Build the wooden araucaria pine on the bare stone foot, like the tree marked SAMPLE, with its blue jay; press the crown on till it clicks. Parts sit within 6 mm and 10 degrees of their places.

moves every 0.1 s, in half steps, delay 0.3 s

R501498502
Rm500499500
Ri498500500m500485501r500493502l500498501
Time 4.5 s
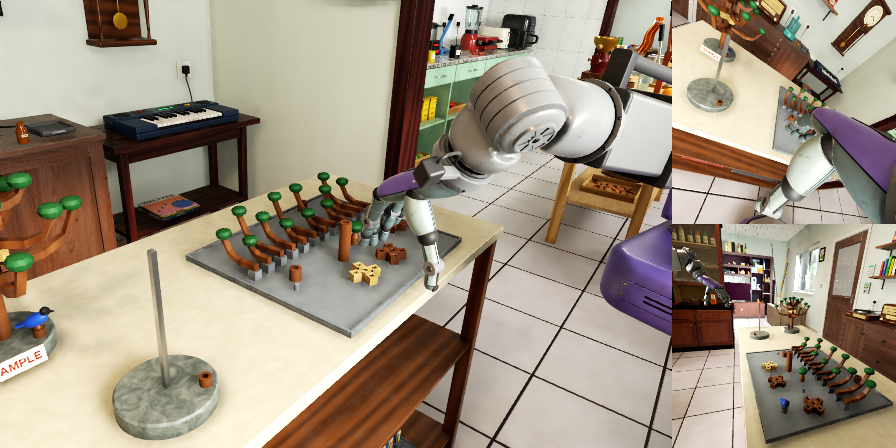C525 R521570380500600500441500581093t515490622i521603619m504605623r487605619l472601598e562525373

Ri496500500m500461494r500464501l501481507
Ri495500500m501442477r501441485l504457503
Rm502447465r503437465l509439482
Rm502468470r505459461l509450468
Ri499500500r503483470
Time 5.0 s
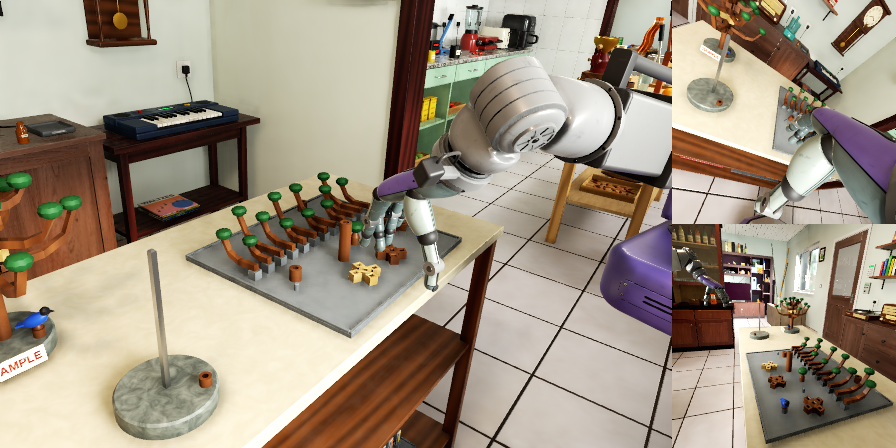C525 R521570380500600500441500581081t515490622i518603619m504569618r487573621l472583605e562525373

Rm501497493r501497490l503492483
Rm500499497r500499497l502498494
R501494502r500499497
R501482502r500499496l501499498e499484498
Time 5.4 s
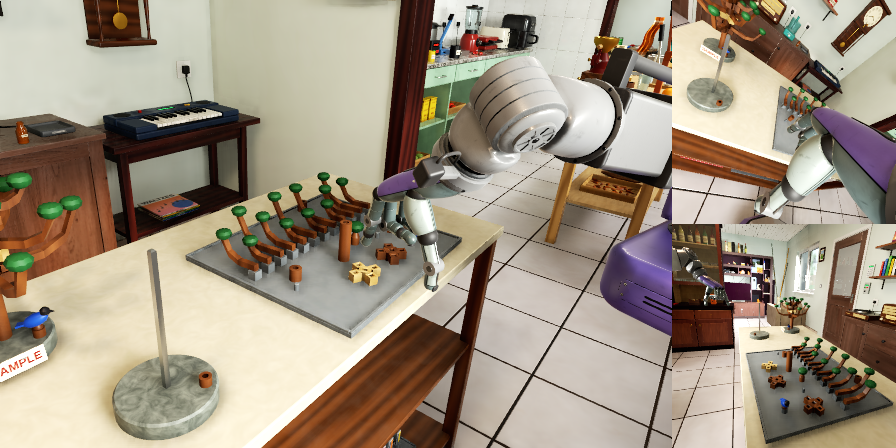C525 R521570380500600500441500581065t515490622i516603619m506537588r491532581l481533574e562525373

R503464501e497468499
R503448501e497452499
R503444501e497448499
R501450502e497452499
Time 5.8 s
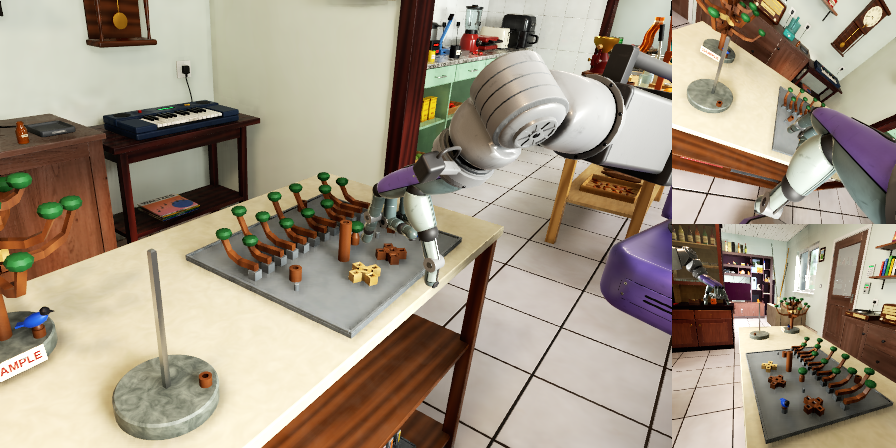C525 R521566380500600500441500581065t515490622i516603619m506536587r491532579l482532571e562522373

R501454502e497456499
R501454502e497456499
R501452504e498454501
R501452504e498454501
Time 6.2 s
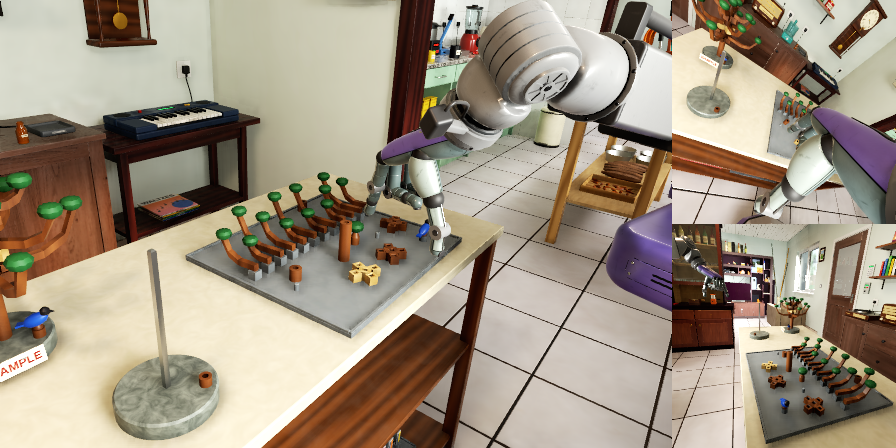C525 R521556380500600500441500581065t515490622i516603619m506536587r491532579l482532570e562512373

R501458502e497460499
R501472502e499472498
hold
hold
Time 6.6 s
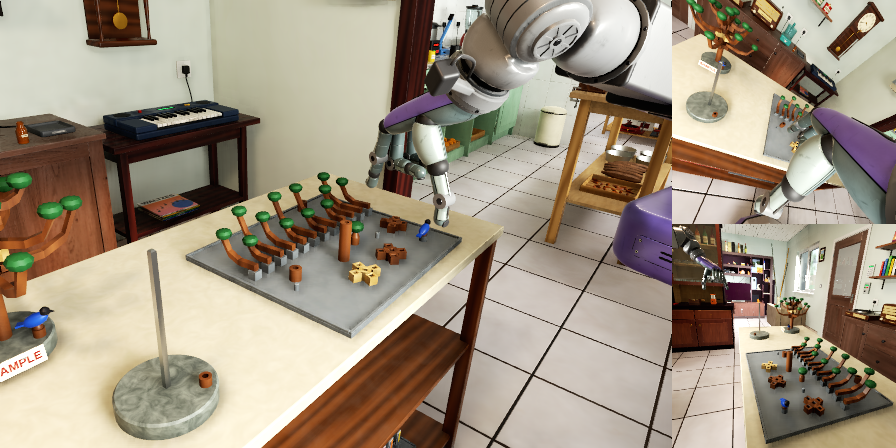C525 R521549380500600500441500581065t515490622i516603619m506536587r491532579l482532570e562504373

hold
hold
R503498501
hold
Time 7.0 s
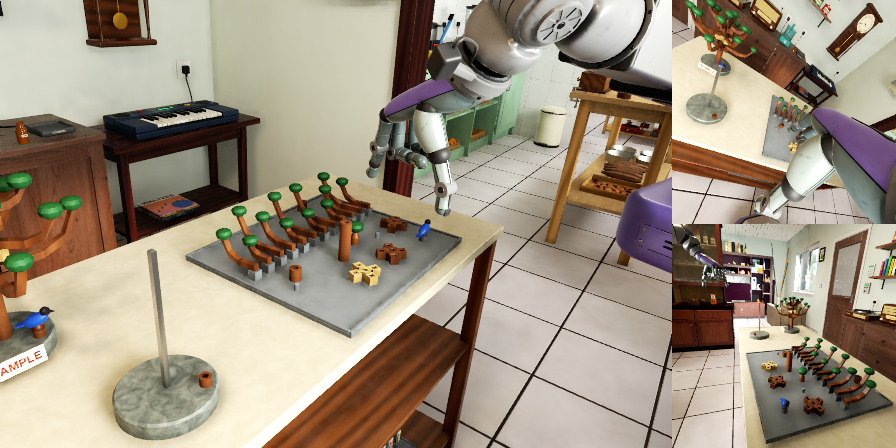C525 R521547380500600500441500581065t515490622i516603619m506536587r491532579l482532570e562502373

B499504500
B497511500
B495519500
B493526500
B492533500
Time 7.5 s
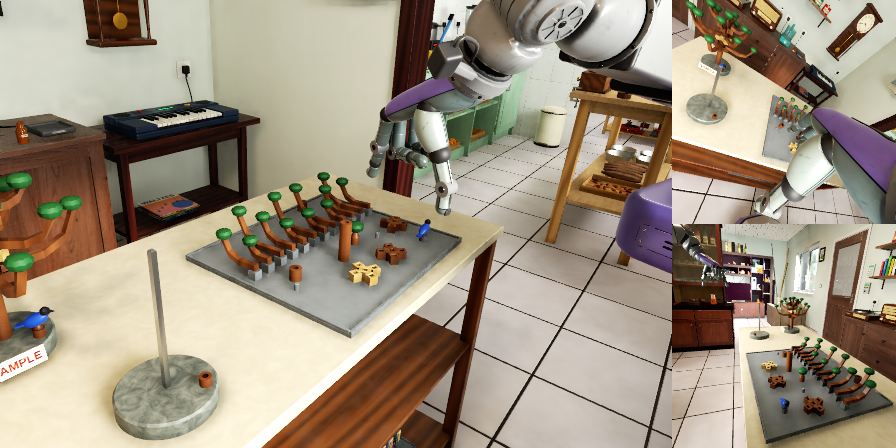C525 R520547379500600500441500581065t515490622i516603619m506536587r491532579l482532570e561502371

B490540500
R501498502 B488546500
B487550500
B487553500
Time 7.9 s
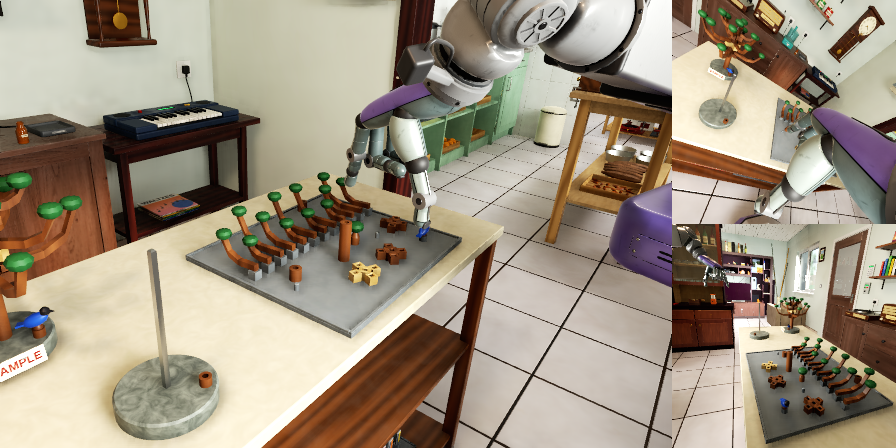C525 R511547368500600500441500581065t515490622i516603619m506536587r491532579l482532570e552502360

B486556500
B486557500
B485558500
B485557500
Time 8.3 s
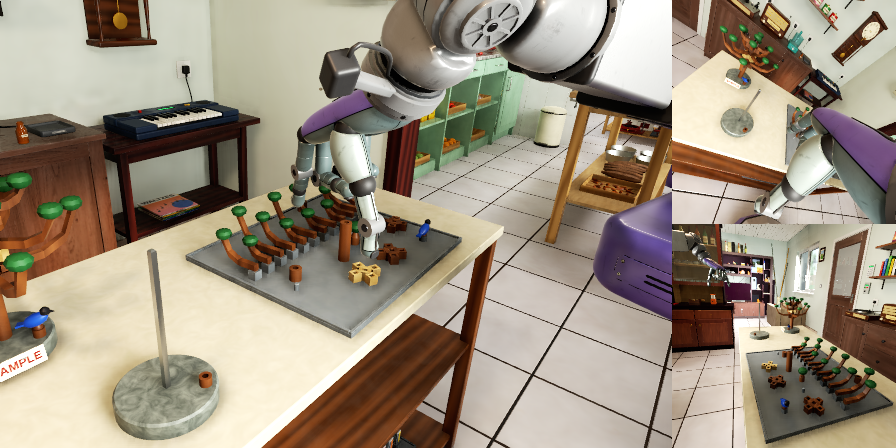C525 R495547348500600500441500581065t515490622i516603619m506536587r491532579l482532570e537502343

B486554500
B488551500
B488548500
B489542500
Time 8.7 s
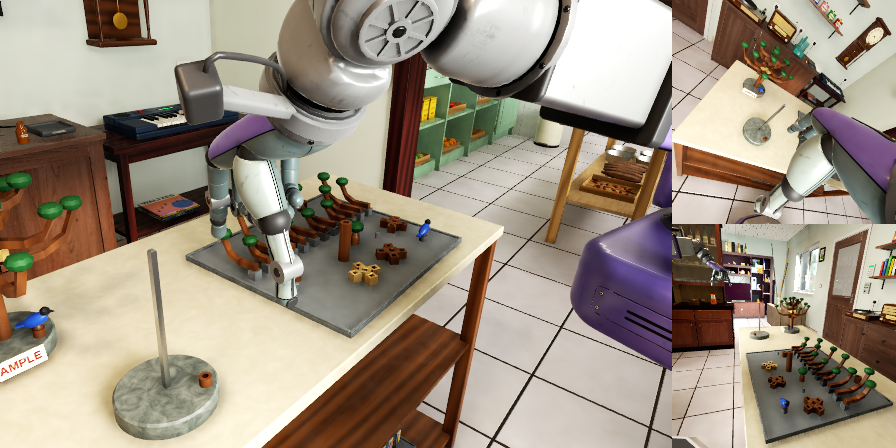C525 R479547330500600500441500581065t515490622i516603619m506536587r491532579l482532570e522502324

B491536500
B493529500
B495521500
B496513500
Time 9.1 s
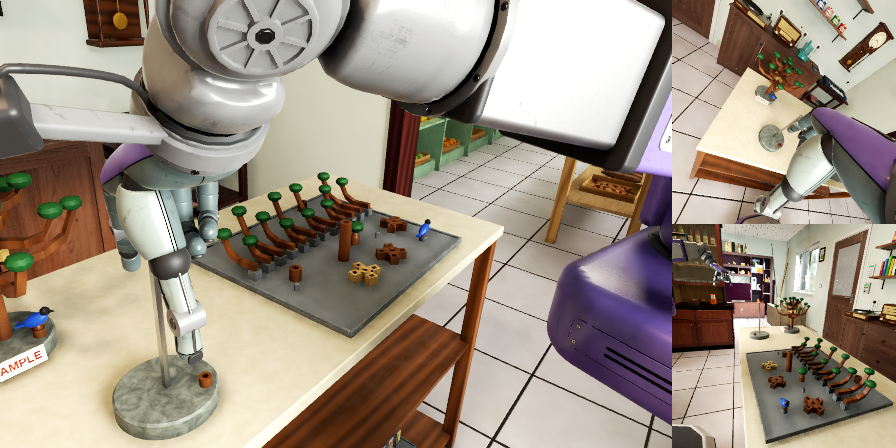C525 R469547317500600500441500581065t515490622i516603619m506536587r491532579l482532570e510502310

hold
hold
hold
hold
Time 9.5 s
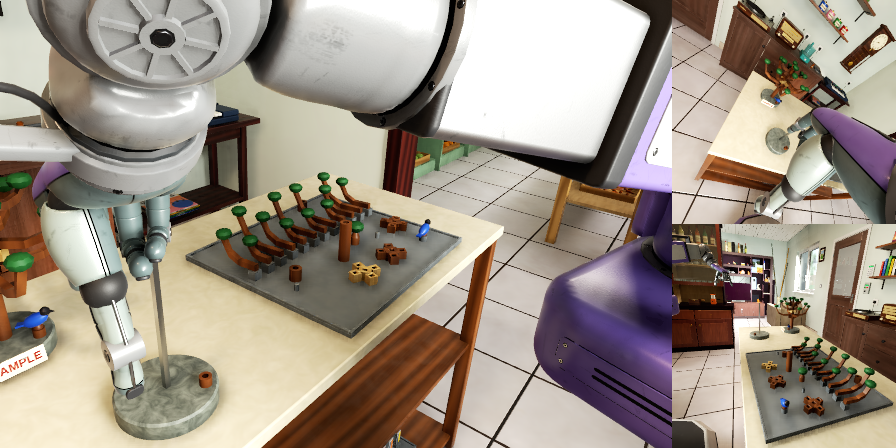C525 R465547312500600500441500581065t515490622i516603619m506536587r491532579l482532570e506502305

hold
hold
hold
R503502518t500502500i500499500
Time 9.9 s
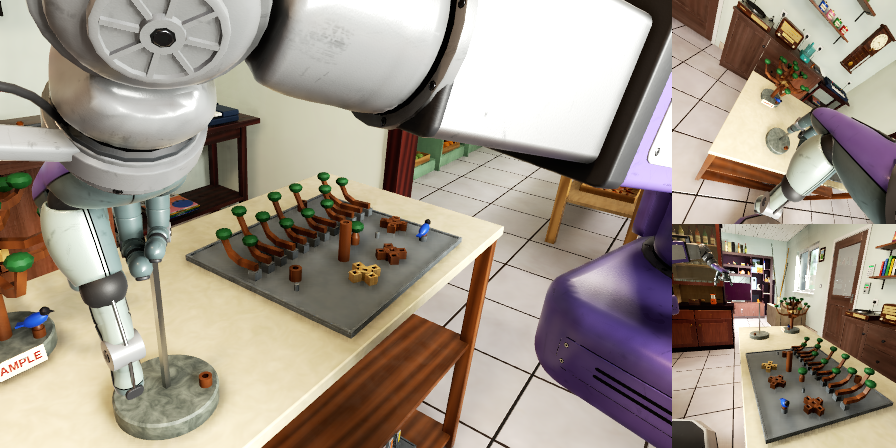C525 R465547313500600500441500581065t515490622i516603619m506536587r491532579l482532570e506502305

R503508537497502499500t500505500i500496501
R508516566495502498500t500509500i499493502
R508522589492504496500t500510500i499491503
R512528611492504496500t500511500
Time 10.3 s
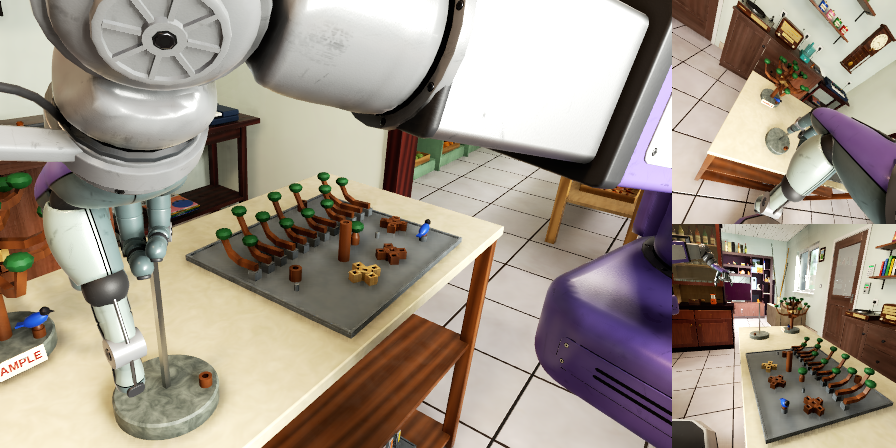C525 R465548316500600500442500581062t515492622i516602619m506536587r491532579l482532570e506503308

R511530626490506497500t500511500i500494502
R513534638490506497500t500511500i500493501
R514536646490508495500t500509500i500491501
R516540652490508495500t500507500i500489501
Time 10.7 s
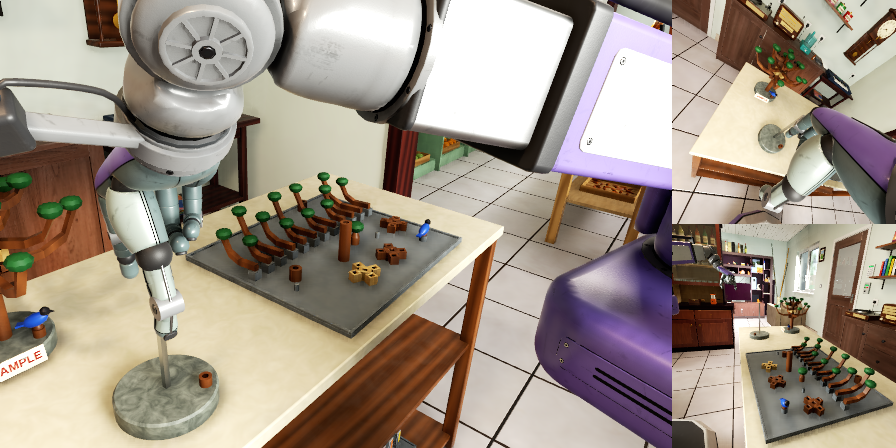C525 R467553335503600494444506582045t515504622i515593621m506536587r491532579l482532570e508506326

R516540656490508497500t500505500i500491501
R518542662490506497500t500504500i500491501
R520542661491506499500t500504500
R523544662491508499500t500505500i500498500
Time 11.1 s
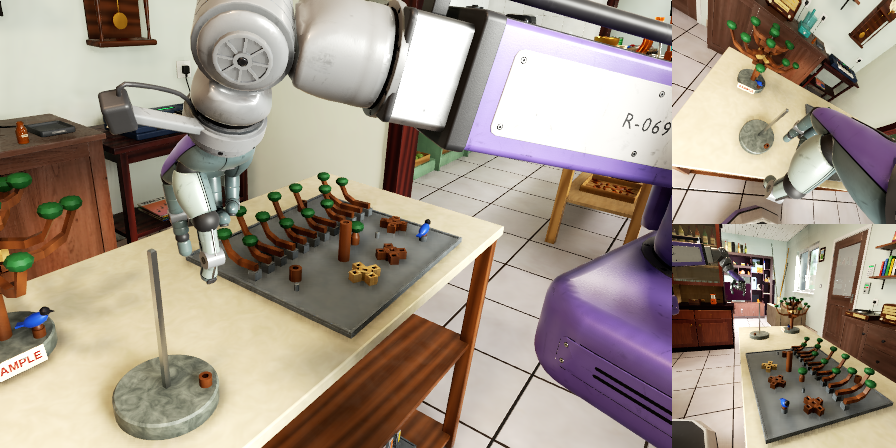C525 R469561363505599486448515584030t515514622i515582623m506536587r491532579l482532570e509511352

R527544663492508501500t500506500i500497500
R531544663493508503500t500499499i500492499r500500499
R535544662494506507500t501506498i501484498m500499497r500499496l501500498
R540546658495506510500t500497500i500499500m501500500r500500499l500501500
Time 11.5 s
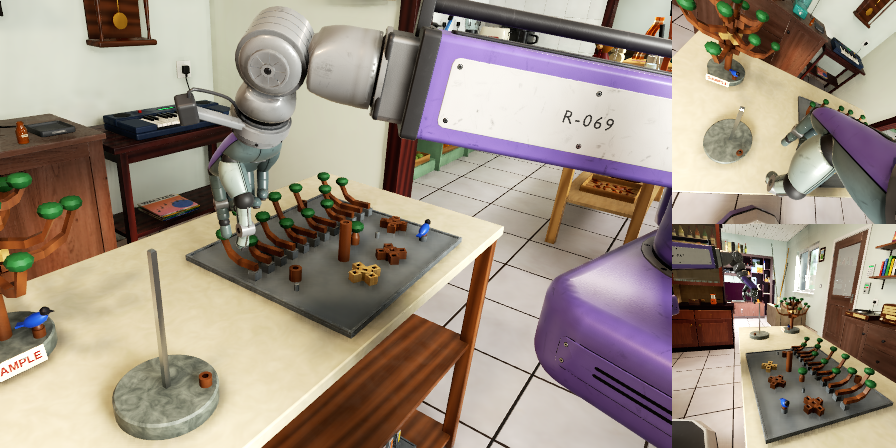C525 R474571398505597478452522585021t515520622i515576623m506536587r491532579l482532570e512518379

R545546654498506511500t500501500m500500501
R553546651499506515500t500501500i500503500m500500501
R558546649501506519500t500502500i500503500m500500501l500500501
R563544645502506523500
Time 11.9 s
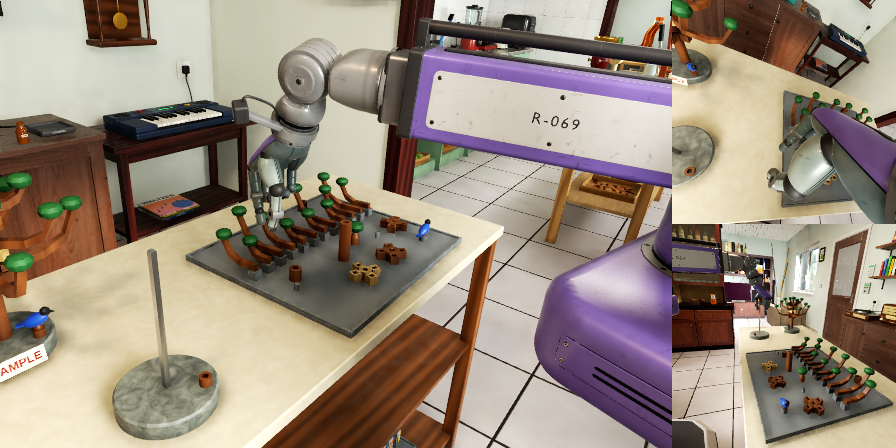C525 R480579424499596473454523586018t515520622i515570623m507536586r491531578l482532570e519525405

R567544637503508525500
R568544630505508526500
R570544623505508526500
R568542613507506525500
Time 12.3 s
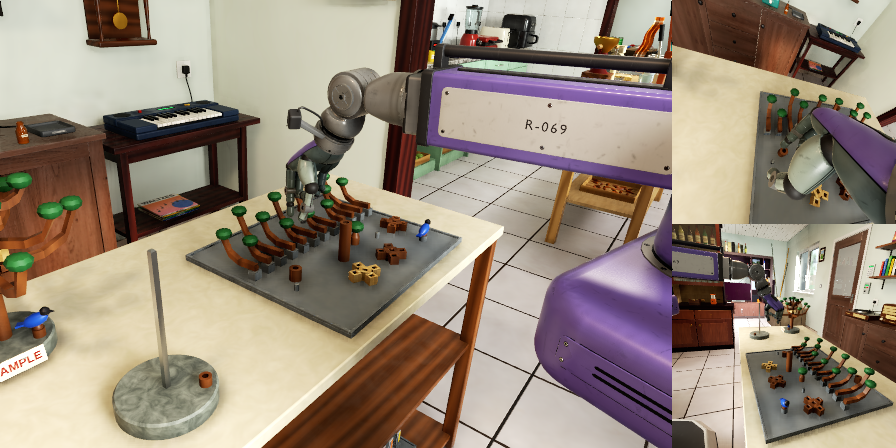C525 R490588452485595473454518587017t515522622i516572623m507536587r491532578l482532570e533534427

R565542606507506525500
R559538589507506523500
R552536575505506519500
R539528554505504513500
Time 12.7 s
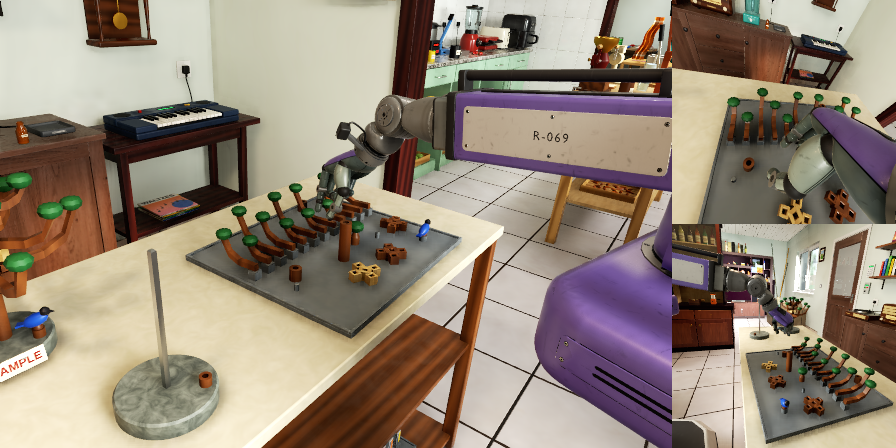C525 R504597476466591477456506590017t515522622i516573623m507536587r491532578l482532570e549545443

R527522537504502509500
R515512518
hold
R502500499
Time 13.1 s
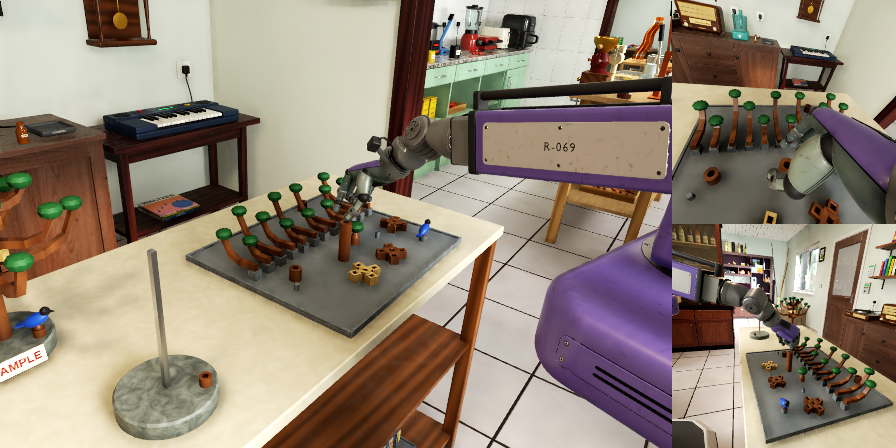C525 R510602486458588480457500591017t515522622i516573623m507536587r491532578l482532570e558553451

hold
hold
R504500500
R506502500
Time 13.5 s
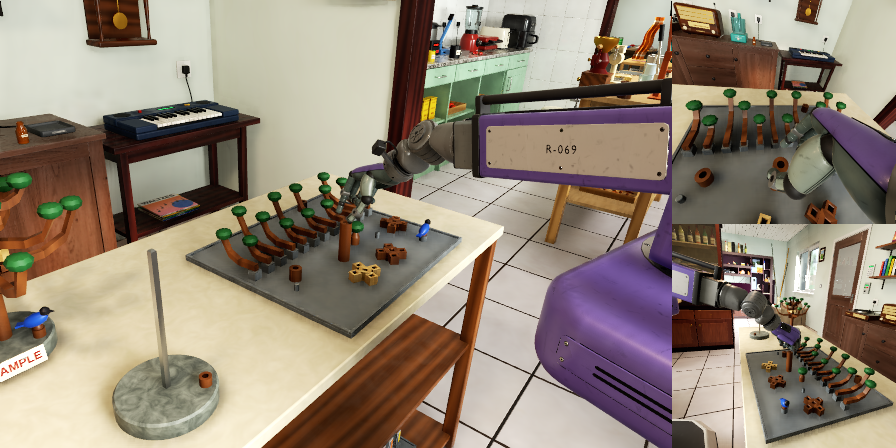C525 R510602487458588480458500591017t515522622i516573623m507536587r491532578l482532570e558553452

R506508500501502502500
R506514500
R504522500
R504524499
R502522499
